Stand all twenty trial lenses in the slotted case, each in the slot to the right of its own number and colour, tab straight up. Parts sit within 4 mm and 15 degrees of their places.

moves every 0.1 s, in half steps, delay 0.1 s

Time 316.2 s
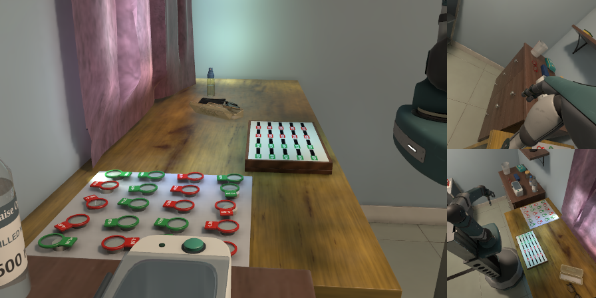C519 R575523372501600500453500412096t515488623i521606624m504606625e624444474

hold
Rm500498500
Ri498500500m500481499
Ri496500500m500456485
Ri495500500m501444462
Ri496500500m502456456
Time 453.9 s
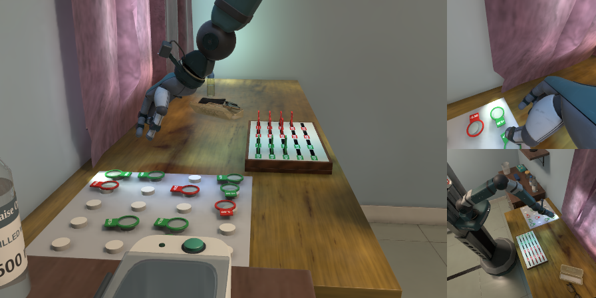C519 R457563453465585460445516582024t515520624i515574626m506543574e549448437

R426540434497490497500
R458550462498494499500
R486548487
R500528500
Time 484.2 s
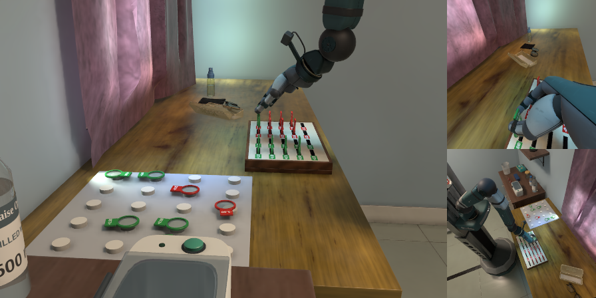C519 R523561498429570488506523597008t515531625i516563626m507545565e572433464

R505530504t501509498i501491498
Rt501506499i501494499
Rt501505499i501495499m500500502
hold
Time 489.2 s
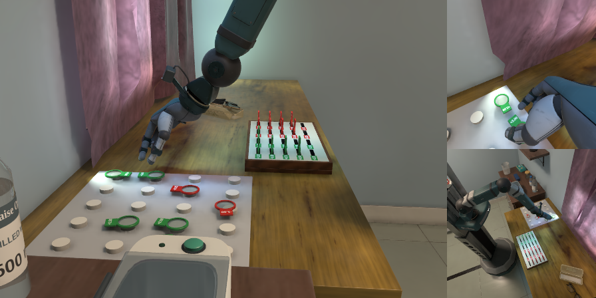C519 R461574450459581457451520585024t515520625i516573625m506543574e546454437

R501520503
R502538501
R500538500
R501528498501500503500
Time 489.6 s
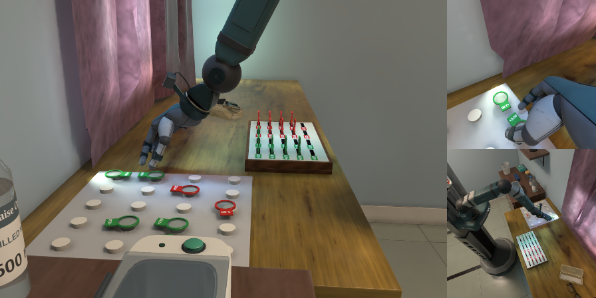C519 R461578451459581457451520585024t515520625i516573625m506543574e546457437

R502518490508494517500
R504512482518486528500
R503504484533464504500
R498496490548444471500
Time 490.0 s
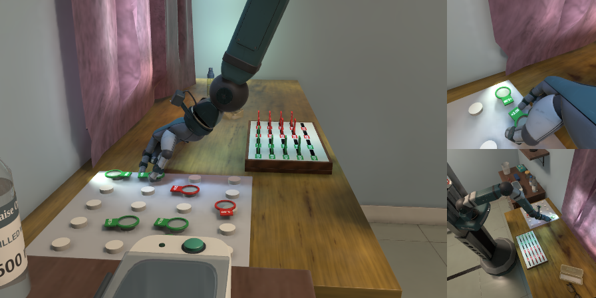C519 R461582448453579460445509583024t515520625i516574625m506543574e544463436

R495494491553432460500
R497496492553428465500
R499498493553426473500
R501498492552424482500
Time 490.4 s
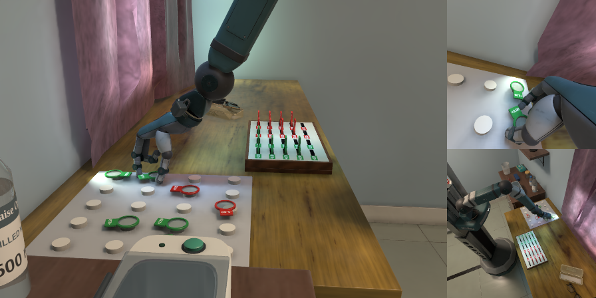C519 R462583447489598481413500549024t515520625i516574625m506543574e544460435

R506500492553426489500
R506500492554428498500
R509500491553432504500
R510502491555436509500
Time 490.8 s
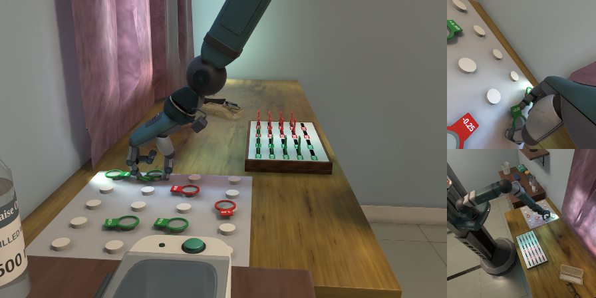C519 R464583447498598520400499495024t515520625i516574625m506543574e544459432

R512504492557442519500
R516506494554450526500
R520506494539468522500
R525506494520484513500t500503500
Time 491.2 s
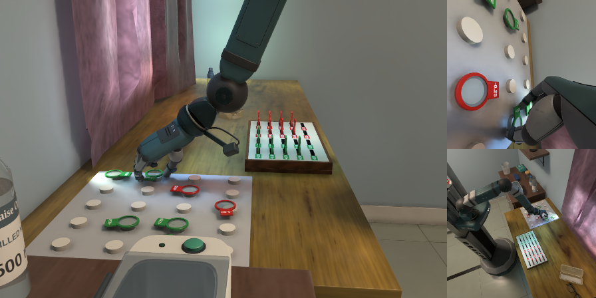C519 R465583447471580552412499452024t515520625i516574625m506543574e543460429

R526504496508494506500t501507499i500496499m500500499
R522502499t500503500i499497500m501500500
R508500497t500504499i500497499m500500499
R495500496498500499500t500499500i500499500m500500501
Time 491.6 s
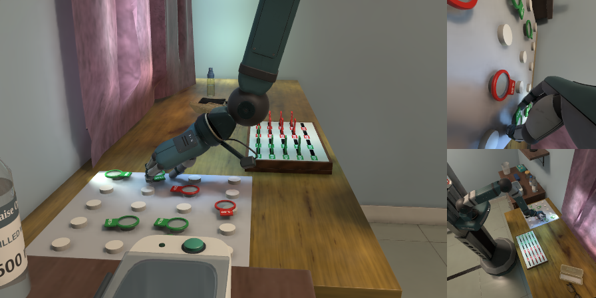C519 R470583446462573557416499446018t515524624i515571625m506543574e543460429

Rt500499500
R498500499
hold
hold
R497502501499500502500
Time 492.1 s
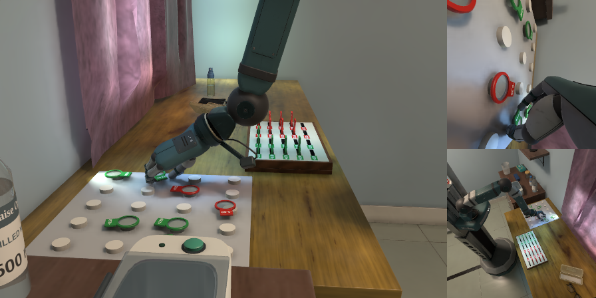C519 R469583445462573557416499446019t515524624i516571625m506543575e543460428

R497502503500500504500t500505500i500497500
hold
hold
Rt500505500i499497500
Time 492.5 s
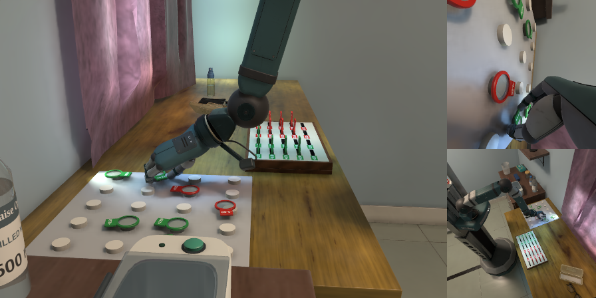C519 R469583446461572557416497446015t515526624i516569625m506543575e543461429

Ri499497500
Rt501504500i500497500
Rt500504500i500496500
Rt500505500i500496500
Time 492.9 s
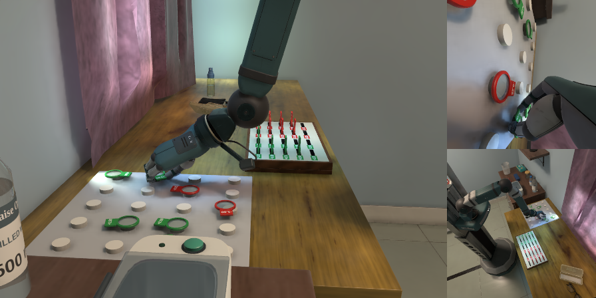C519 R469583446461572557416497446010t515530625i515566625m506543575e543461429

Rt501502500i500499500
Rt501505498i501496499m500500498
R500498500t501507497i501494498m500500497
R500488500
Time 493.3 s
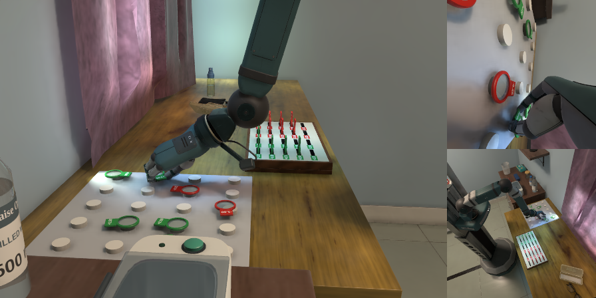C519 R469583446461572557416497446008t514531625i515566625m506543574e543461429

R500470500t501505499m500500497
R505428504496504500500m500500497
R511392514488512501500m500500497
R533396534471528502500t501506499m500500497
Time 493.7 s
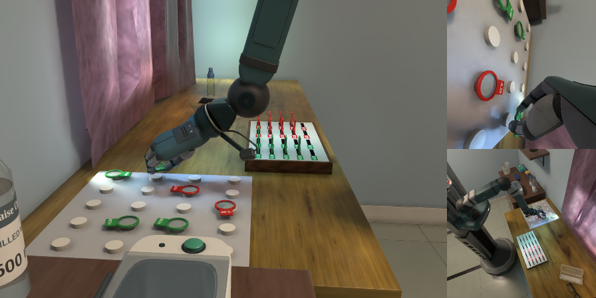C519 R469575446462573557415496447008t515532624i515565625m506544571e545453428

R552424551455546504500t501507498i501494499m500500497
R559452559448552508500t501508498i501493499m500500497
R560470562448556509500t501509497i501492498m500500497
R560484562449556510500t500510498i501490498m500500497
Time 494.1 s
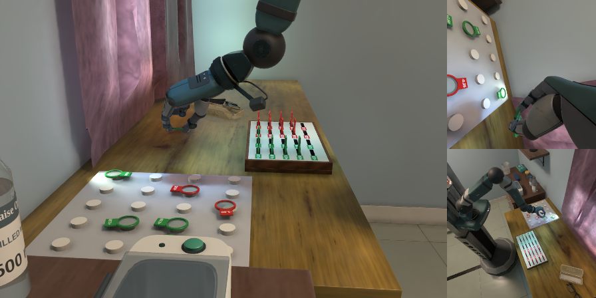C519 R479558454473587542404481478007t515532624i515565625m506544567e554435433

R561492564449556510500t500511497i501489497
R562496563450556513500m500501498
R563500561451558516500t501509497i501491497
R563500561453558516500t502510497i502490497
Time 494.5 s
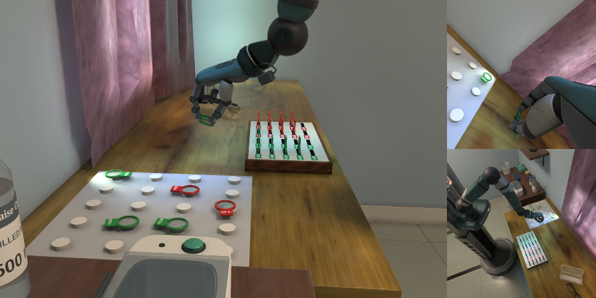C519 R493556466477596516408473528007t514532624i515564625m506544564e560430442

R564500562455558517500m500501499
R565502560456558520500t501509498i501492498
R565502560458558521500i501491498
R566502558458558521500t501511497i501490497
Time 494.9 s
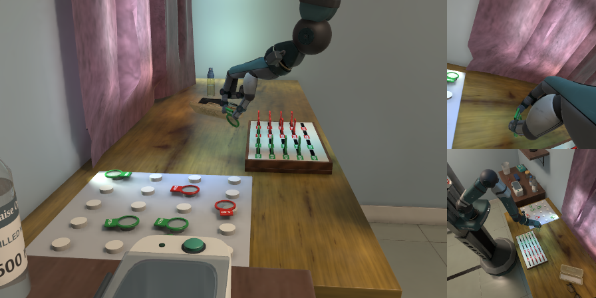C519 R506556478465594494434480573008t515532624i516564625m506545563e566429450

R567504556459560523500
R567506556461560524500
R567510556462560527500
R566522554464560528500
